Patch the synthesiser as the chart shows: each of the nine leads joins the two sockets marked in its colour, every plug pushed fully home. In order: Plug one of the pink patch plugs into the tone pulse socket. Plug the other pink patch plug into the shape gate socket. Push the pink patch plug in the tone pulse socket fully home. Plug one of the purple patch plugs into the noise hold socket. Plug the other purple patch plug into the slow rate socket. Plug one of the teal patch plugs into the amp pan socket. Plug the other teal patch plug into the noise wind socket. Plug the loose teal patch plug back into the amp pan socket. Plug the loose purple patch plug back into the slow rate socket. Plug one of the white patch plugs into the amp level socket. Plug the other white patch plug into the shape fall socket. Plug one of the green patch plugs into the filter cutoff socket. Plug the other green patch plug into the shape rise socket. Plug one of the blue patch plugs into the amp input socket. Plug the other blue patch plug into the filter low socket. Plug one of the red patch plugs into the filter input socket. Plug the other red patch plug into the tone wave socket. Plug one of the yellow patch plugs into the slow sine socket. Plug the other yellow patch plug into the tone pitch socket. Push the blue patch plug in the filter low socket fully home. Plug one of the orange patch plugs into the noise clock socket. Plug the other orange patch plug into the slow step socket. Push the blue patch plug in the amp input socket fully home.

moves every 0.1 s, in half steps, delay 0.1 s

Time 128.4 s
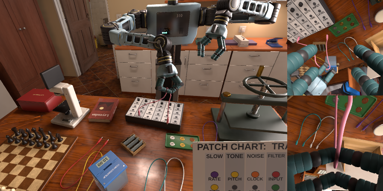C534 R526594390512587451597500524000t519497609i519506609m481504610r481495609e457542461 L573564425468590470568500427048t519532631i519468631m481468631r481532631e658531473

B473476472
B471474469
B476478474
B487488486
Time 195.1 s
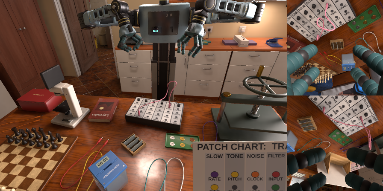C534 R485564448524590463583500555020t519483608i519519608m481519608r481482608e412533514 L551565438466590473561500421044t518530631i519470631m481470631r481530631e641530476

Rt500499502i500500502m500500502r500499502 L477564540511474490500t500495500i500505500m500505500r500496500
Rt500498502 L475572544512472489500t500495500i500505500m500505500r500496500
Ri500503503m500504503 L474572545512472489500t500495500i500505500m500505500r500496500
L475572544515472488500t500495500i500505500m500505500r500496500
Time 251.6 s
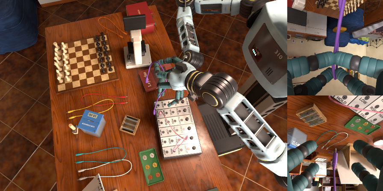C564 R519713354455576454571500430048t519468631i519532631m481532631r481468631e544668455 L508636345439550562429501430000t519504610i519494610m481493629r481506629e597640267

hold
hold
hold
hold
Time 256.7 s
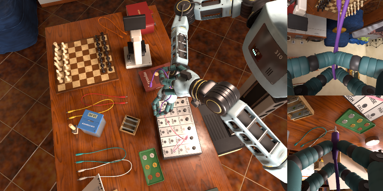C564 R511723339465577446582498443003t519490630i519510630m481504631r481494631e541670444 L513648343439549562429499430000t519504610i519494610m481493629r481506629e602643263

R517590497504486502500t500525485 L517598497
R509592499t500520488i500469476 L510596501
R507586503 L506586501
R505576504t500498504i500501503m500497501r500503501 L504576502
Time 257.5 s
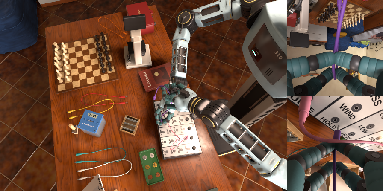C564 R515748338468578446586500450000t519493631i519507631m481505633r481492633e545681440 L516674342439550562429500430000t519504610i519494610m481493629r481506629e608654260

Rt500506499
Rt500506497i500490495m500488494r500512494
Rt500517491i500474484m500471483r500529483
Rt500526482i500462470m500460468r500540468
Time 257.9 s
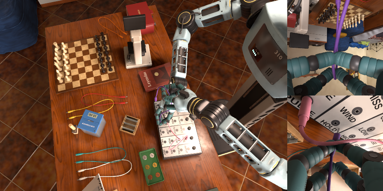C564 R515749338468578446586500450000t519495632i519506633m481506633r481494633e545681440 L516675342439550562429500430000t519504610i519494610m481493629r481506629e608654260

Rt500529479i500459465m500456462r500543462
Rt500528481r500543463
Rt500523484i500463471m500462468r500538469
Rt500504495i500485489m500484488r500516488
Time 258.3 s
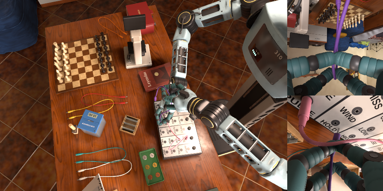C564 R515748338468578446586500450000t519497631i519506632m481505633r481495633e545681440 L516675342439550562429500430000t519504610i519494610m481493629r481506629e608654260

Rt500480501i500515499m500515498r500485498
Rt500478501i500526500m500527499r500473499
Rt500476501i500526501
Rt500486500
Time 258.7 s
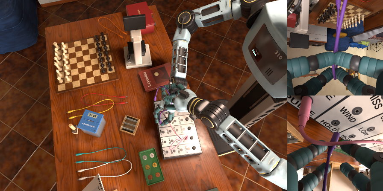C564 R515748338468578446586500450026t519478631i519520631m481520632r481480631e545681440 L516675342439550562429500430000t519504610i519494610m481493629r481506629e608654260

hold
hold
hold
hold
hold
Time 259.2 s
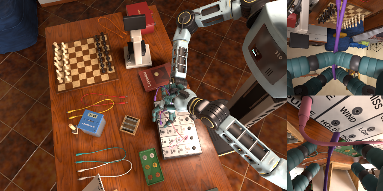C564 R515748338468578446586500450047t519468631i519532631m481532631r481468631e545681440 L516675342439550562429500430000t519504610i519494610m481493629r481506629e608654260

R504494502 L501494502
R506484510 L503482501
R512468519 L504466502
R517454527 L504450502
R520444532 L502438503
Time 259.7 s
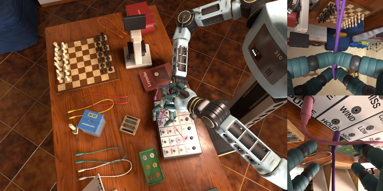C564 R515746340468578446586500449047t519468631i519532631m481532631r481468631e545680442 L516673342439550561429500430000t519504610i519494610m481493629r481506629e608653260

R519436535500504500500 L498428504
R517428534500510500500 L490418506
R511420533498518501500 L482412509
R507412534498522501500 L476404510
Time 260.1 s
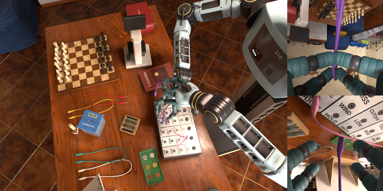C564 R518736345467578446585500448047t519468631i519532631m481532631r481468631e545676449 L515661343439550561429500430000t519504610i519494610m481493629r481506629e606649261

R505410535498526501500 L474402511
R505408535498526501500 L474400511501500502500
R504416530498526501500 L476410510
R504430526498522501500 L480424510
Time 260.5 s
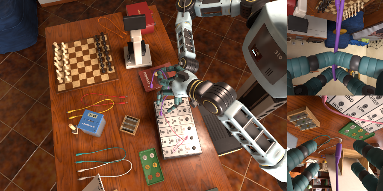C564 R519722351459577451577500437047t519468631i519532631m481532631r481468631e544672454 L511645344440551562429500430000t519504610i519494610m481493629r481506629e600643265

R505450516500514500500 L488446507
R504472510500508500500
hold
hold
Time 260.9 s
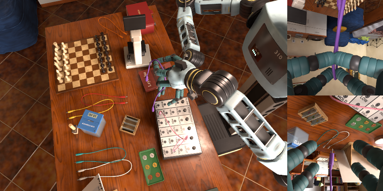C564 R519712354454576455571500429047t519468631i519532631m481532631r481468631e544669456 L508635345439550562429500430000t519504610i519494610m481493629r481506629e596639268

L503498501
hold
hold
hold
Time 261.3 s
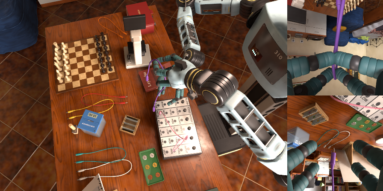C564 R519712354454576455570500429047t519468631i519532631m481532631r481468631e544669456 L507635345439550562429500430000t519504610i519494610m481493629r481506629e596639269

hold
hold
hold
hold
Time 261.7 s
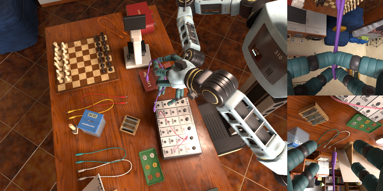C564 R519712354454576455570500429047t519468631i519532631m481532631r481468631e544669456 L507635345439550562429500430000t519504610i519494610m481493629r481506629e596639269

hold
hold
hold
hold
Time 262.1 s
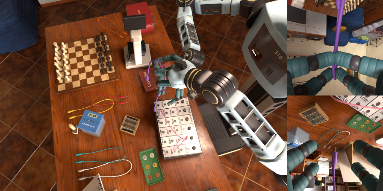C564 R519712354454576455570500429047t519468631i519532631m481532631r481468631e544669456 L507635345439550562429500430000t519504610i519494610m481493629r481506629e596639269

hold
R482498485492500495500t500502500i500498500m500497500r500503500
R461500470488500491500t500505500i500495500m500494500r500505500
R448500457485500491500r500505500e490498473
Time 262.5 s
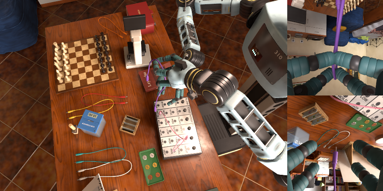C564 R518712354454576454570499429047t519469631i519532631m481531631r481468631e544669456 L507635345439550562429500430000t519504610i519494610m481493629r481506629e596639269

R447500455488500491500t500505500i500495500m500494500r500506500
R451498455t500505500i500495500m500494500r500506500
R455496457t500505500i500495500
R464498464t500504499i500494499m500493498r500507498
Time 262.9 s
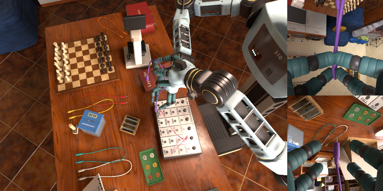C564 R509712346459575449570490429035t519475631i519526631m481525632r481475631e542669450 L507635345439550562429500430000t519504610i519494610m481493629r481506629e596639269

R473498472t500511497i500482495m500482494r500518494
R485498483t500500501i500499500m500501500r500500499
Rt500498501m500505501r500495501
hold
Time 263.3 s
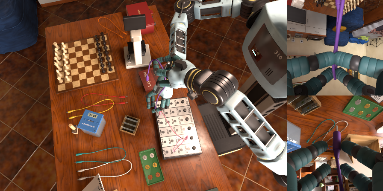C564 R504712341459575449570490429016t519483630i519515629m481513629r481486628e541669445 L507635345439550562429500430000t519504610i519494610m481493629r481506629e596639269

Rt500498500
hold
hold
R504500502
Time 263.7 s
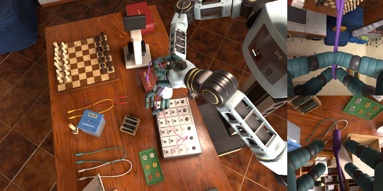C564 R504712341459575448570490429027t519478631i519522631m481522631r481478631e541669444 L507635345439550562429500430000t519504610i519494610m481493629r481506629e596639269

R507500503
hold
hold
hold
hold
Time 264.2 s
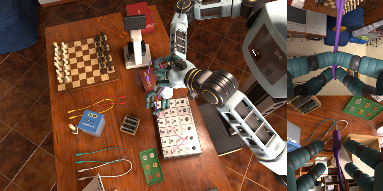C564 R504712341459575448570490429027t519478631i519522631m481522631r481478631e541669445 L507635345439550562429500430000t519504610i519494610m481493629r481506629e596639269

R506498501t500505500i500495500m500496500r500504500
hold
Rt500505500m500496500
R504498502t500505500i500495500m500496500r500504500
Rt500505500i500496500m500496500r500504500
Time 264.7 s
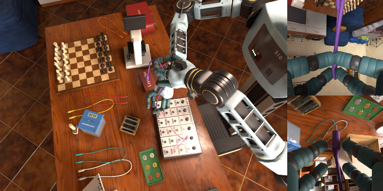C564 R505712341459575448570490429018t519483631i519517631m481518631r481481631e541669445 L507635345439550562429500430000t519504610i519494610m481493629r481506629e596639269

Rt500505500i500496500m500496500r500504500
Rt500505500i500495500m500496500r500504500
Rt500505500m500496500r500504500
Rt500499500i500501500m500496500r500504500
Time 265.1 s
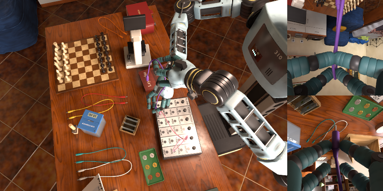C564 R505712341459575448570490429008t519489631i519513631m481513631r481486631e541669445 L507635345439550562429500430000t519504610i519494610m481493629r481506629e596639269

Rt500499500m500496501r500504501
R504500500i500500499m500496500r500504500 L503502501
R506506499501496502500m500496500r500504500 L507506500
R517522497504488502500m500495500r500505500 L517528497e515508486
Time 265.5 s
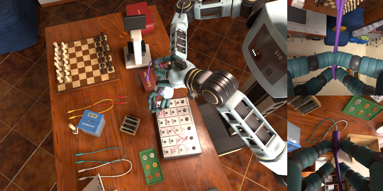C564 R505712341459575448570490429010t519488631i519514631m481509631r481491631e541669445 L507635345439550562429500430000t519504610i519494610m481493629r481506629e596639269

R528542492508478505500r500505500 L528550492
R539560488511468507500t500507497i500491497m500492496r500508496 L538574489
R544572484514464508500t500518491i500475487m500477485r500523485 L544588487
R541582486513468506500t500526485i500463476m500465473r500535473 L539596488
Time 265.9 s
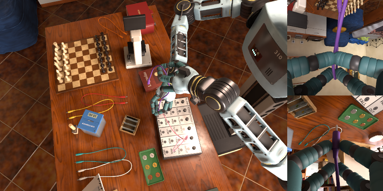C564 R509720339463576447579495439006t519490631i519513631m481506631r481494631e541670444 L512644344439550562429500430000t519504610i519494610m481493629r481506629e600642265

R530586491509476504500t500526484i500461472m500464470r500536470 L530598491
R518592496 L517598497
R510592501501494502500r500535471 L508596502
R505586504 L504588502
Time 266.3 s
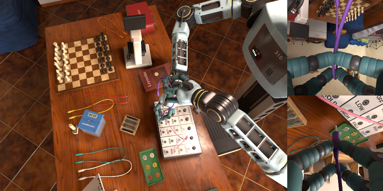C564 R514734337469578446586500450003t519492630i519511630m481505630r481495630e543675442 L516661342439550562429500430000t519504610i519494610m481493629r481506629e607649260

R503574505 L504576502
R505556504 L504556502
R505538504 L504538502
L503520501
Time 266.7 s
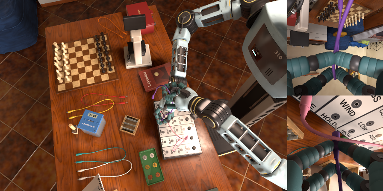C564 R514747338469578446587500450003t519492630i519511630m481504630r481495630e545681440 L516673342439550562429500430000t519504610i519494610m481493629r481506629e608654260

R502508503
hold
hold
hold
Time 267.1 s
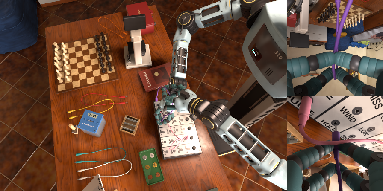C564 R514749338468578446587500450003t519492630i519511630m481504630r481495630e546682440 L516675342439550562429500430000t519504610i519494610m481493629r481506629e609655260

hold
hold
hold
hold
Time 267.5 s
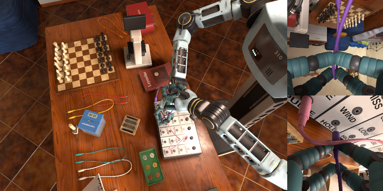C564 R515749338468578446586500450003t519492630i519511630m481504630r481495630e546682440 L516675342439550562429500430000t519504610i519494610m481493629r481506629e609655260

hold
hold
R501500502498500501500 L502502503
R499502503496502500500
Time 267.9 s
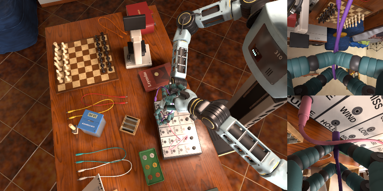C564 R514749338468578446586500450003t519492630i519511630m481504630r481495630e546682440 L516675342439550562429500430000t519504610i519494610m481493629r481506629e609655260

R499504503 L502506503
R499506503 L503506501
R501508502 L503508501
R503510501498500501500 L503510501
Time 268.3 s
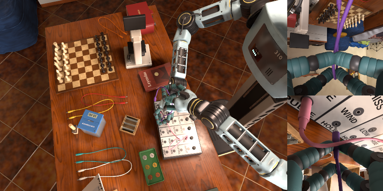C564 R514749338468577445586500449003t519492630i519511630m481504630r481495630e546683440 L516676342439550562429500430000t519504610i519494610m481493629r481506629e608655260

R503512501 L504514502e498498501
R501516502 L504518502
R501518502 L501516502
R502522503 L501514502
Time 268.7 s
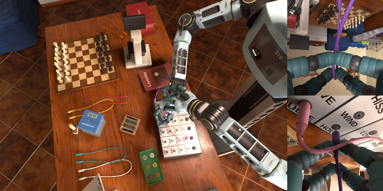C564 R514751338468577444586499449003t519492630i519511630m481504630r481495630e547684440 L516678342439550562429500430000t519504610i519494610m481493629r481506629e609655259

R501524502
R499524503
R499522503
hold
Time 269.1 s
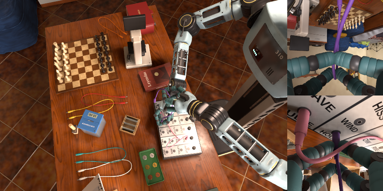C564 R514754338468577444586499449003t518492629i519511630m481504630r481495630e548685439 L517680342439550562429500430000t519504610i519494610m481493629r481506629e609656260

hold
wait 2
L497500499
hold
hold
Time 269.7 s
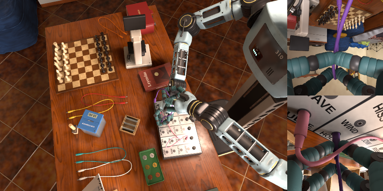C564 R514754338468577444586499449003t518492629i519511630m481504630r481495630e548685439 L516680342439550562429500430000t519504610i519494610m481493629r481506629e609656260

hold
R498508501
R498504501
R498498501
R498496501 L500500500
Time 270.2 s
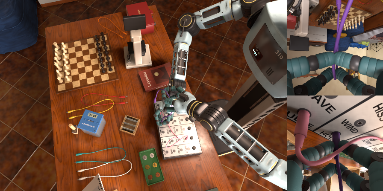C564 R514754338468577445586499449003t518492629i519512630m481504630r481495630e548685439 L516680342439550562429500430000t519504610i519494610m481493629r481506629e609656260

hold
R501496502
hold
hold
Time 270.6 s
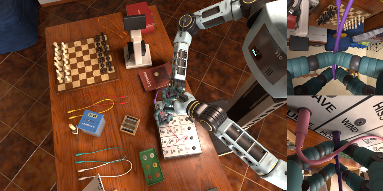C564 R514753338468577445586499449003t519492629i519512630m481504630r481495630e547685439 L516680342439550562429500430000t519504610i519494610m481493629r481506629e609656260

hold
R500498500t500521488i500466477m500469476r500531476
R500500500t500504496i500485491m500489491r500511491
R500502500t500484502i500510500m500517501r500483501
Rt500477502i500520501m500527502r500473502
R499498503t500475501i500523501m500525502
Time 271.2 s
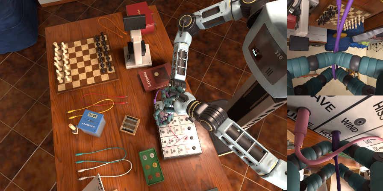C564 R514754338468577445586499449014t519484630i519515630m481510629r481489629e548685439 L516680342439550562429500430000t519504610i519494610m481493629r481506629e609656260

R503488505t500488500i500516501r500484501 L499500503
R505464509i500506500m500507500 L492504498
R509442511t500501500e487470520 L483508492
R508422514 L472512485
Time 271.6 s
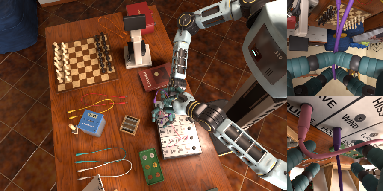C564 R514750339468577445586500449049t519467631i519533631m481531631r481469631e547684440 L515680342439550562429500430000t519504610i519494610m481493629r481506629e608656260

R510412517 L465514482
R521412534 L462514481
R530414552 L462512481
R528418565500504500500 L468508482
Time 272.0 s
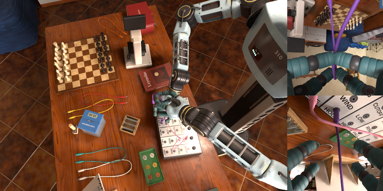C564 R516736343467577445586500449049t519467631i519533631m481532631r481468631e545678446 L509683338439550562429500430000t519504610i519494610m481493629r481506629e606658261

R518422567500510500500 L473506486
R482422555500520500500
R447422540500530500500 L492502495
R427426526500536500500
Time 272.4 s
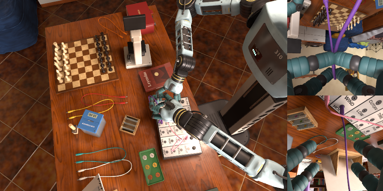C564 R517723353463576447582500443049t519467631i519533631m481532631r481468631e546672457 L504684336439550562429500430000t519504610i519494610m481493629r481506629e604659263

R427434519500534500500
R451454512500524500500
hold
hold
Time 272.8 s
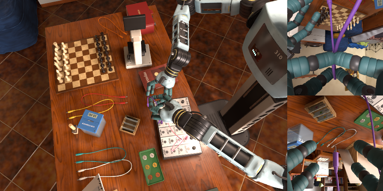C564 R506713356455577454571500429049t519467631i519533631m481532631r481468631e544668457 L504684336439550562429500430000t519504610i519494610m481493629r481506629e604659263

hold
hold
hold
hold
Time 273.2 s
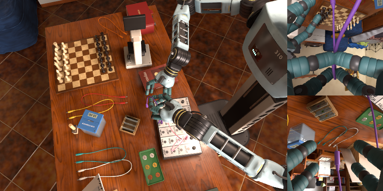C564 R505713356454576455570500429049t519467631i519533631m481532631r481468631e544667457 L504684336439550562429500430000t519504610i519494610m481493629r481506629e604659263

hold
L504498502
L506498501
hold
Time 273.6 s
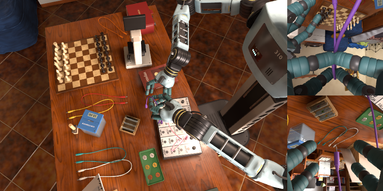C564 R505713356454576455570500429049t519467631i519533631m481532631r481468631e544668456 L504684336439550562429500430000t519504610i519494610m481493629r481506629e604659263

hold
hold
hold
R488494484504500502500t500506500i500494500m500495500r500505500
R476488468509500504500t500510500i500489500
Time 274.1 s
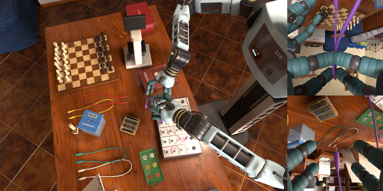C564 R505713356454576455570500429049t519467631i519533631m481532631r481468631e544668456 L504684336439550562429500430000t519504610i519494610m481493629r481506629e604659263

R464488457t500505500i500494500m500495500r500505500
R463490455t500504500i500495500m500494500r500505500
R462496458t500503500i500497500m500494500r500506500
R464496464501500502500i500494499m500494499r500506499
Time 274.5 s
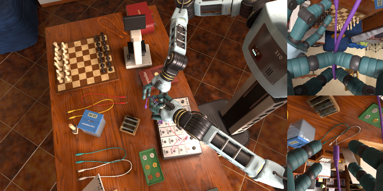C564 R500712350453578458570504429034t519475631i519525631m481526631r481473631e541667448 L504684336439550562429500430000t519504610i519494610m481493629r481506629e604659263

R469496469t500513496i500480493m500481493r500519493
R476496477t500505499i500492498m500491498r500508498 L502498503
R487498487t500498501i500504501m500504501r500497501
hold
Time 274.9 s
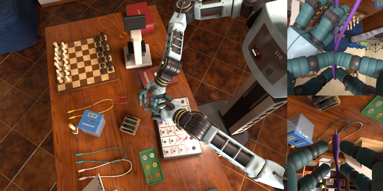C564 R494711344453578458570504429011t519485629i519512628m481512628r481487628e540666441 L504684336439550562429500430000t519504610i519494610m481493629r481506629e604659263

hold
R501498502i500504501
hold
hold
